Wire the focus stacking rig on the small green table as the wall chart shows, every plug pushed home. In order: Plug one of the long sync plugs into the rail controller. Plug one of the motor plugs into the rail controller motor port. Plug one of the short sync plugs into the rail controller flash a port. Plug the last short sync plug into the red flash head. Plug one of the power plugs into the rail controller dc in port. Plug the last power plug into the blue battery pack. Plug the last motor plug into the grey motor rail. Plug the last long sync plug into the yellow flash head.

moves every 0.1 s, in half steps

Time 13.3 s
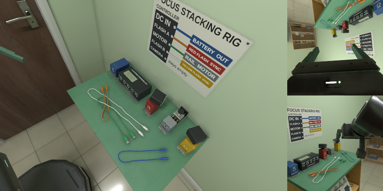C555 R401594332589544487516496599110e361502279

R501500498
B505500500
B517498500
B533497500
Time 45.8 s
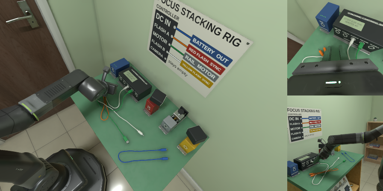C555 R473655373518570569597500475025e404582267

R458510515500466500500
R462512514500470500500
R468514512500476500500
R476516510500482500500
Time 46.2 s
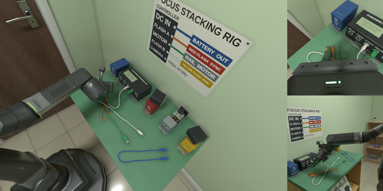C555 R464658377501570571600499500025e406583269

R483516506501486502500
R488514503
R494508500498498501500
R498504499
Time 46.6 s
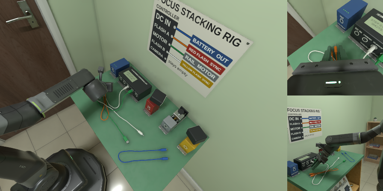C555 R461660378496571571600500506025e407583271

hold
hold
hold
R500504508
R503512518500498500500
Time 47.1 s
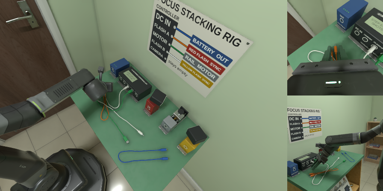C555 R461661379496571571600500506025e407583272

R504520524498498501500
R504524522498498501500
R501528518
R502528514
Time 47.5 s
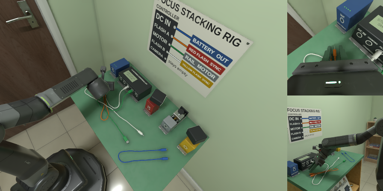C555 R462665383495572570600500507025e411584278

R500524508
R501520502
R499514498
R499508496
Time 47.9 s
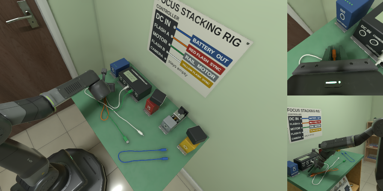C555 R462671385495572570600500507025e412584280

R500504492
R500502485
R501500481
R502500483
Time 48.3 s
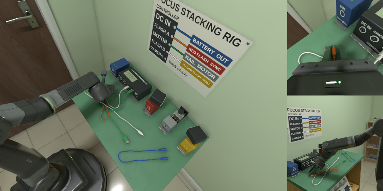C555 R462672383495572570600500507025e412584279

R501498487
hold
hold
R499500498500500500475
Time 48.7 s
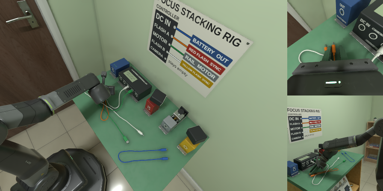C555 R462672381495572570600500507025e411584278

hold
hold
hold
hold
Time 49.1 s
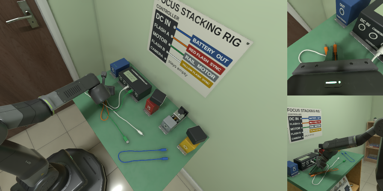C555 R462672380495572570600500507011e411584278

hold
R499478498
R503458497500504500500
R515446488500514500500
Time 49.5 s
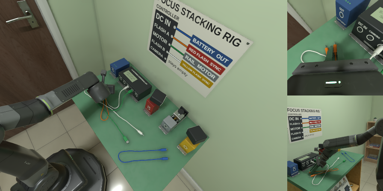C555 R463667380496572570600500506011e410583276

R527448478500524500500
R536454470502532499500
R540466469501534498500
R541478469501534498500
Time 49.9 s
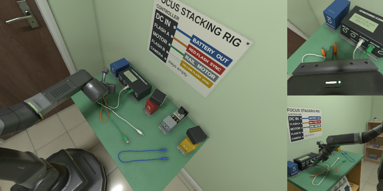C555 R470658375510571570599500485011e406583269

R543484468502536499500
R545488466502536499500
R547492465499536498500
R547498467499534498500
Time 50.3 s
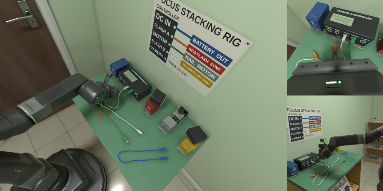C555 R479655368528570565592500460011e403582265

R547502467501534498500
R547506467502536499500
R548510469502536499500
R547514475499532498500
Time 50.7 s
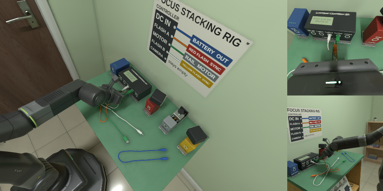C555 R488656362542570558580500441011e404582266

R543516481499526498500
R538518486502520499500
R533520493502514499500
R525516500
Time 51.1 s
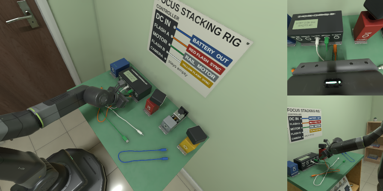C555 R498661358553569549568500427011e407583271

R514508505
R505502503
hold
hold
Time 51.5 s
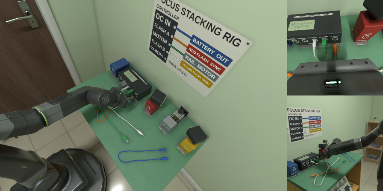C555 R500662359553569549567500426011e409583272

hold
hold
R505500503500502500500
R510500508498504501500
R510500508
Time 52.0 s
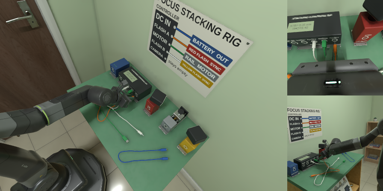C555 R501662360554570547566500425011e409583274

R508500508
R510500508
R511500510
R513498511
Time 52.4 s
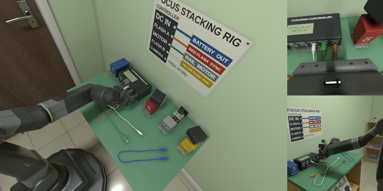C555 R503662361554570547566499425011e411583276

R516498514
R516498512
R516500512
R513500511
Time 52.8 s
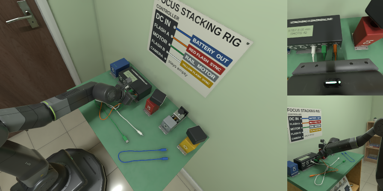C555 R505662363553571546566499425011e413584278

hold
hold
R505498503
R499498498
R497498497
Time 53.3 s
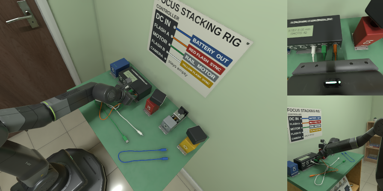C555 R505662363554570547566499425011e412584278

R497498497
hold
hold
R497498497500500500514
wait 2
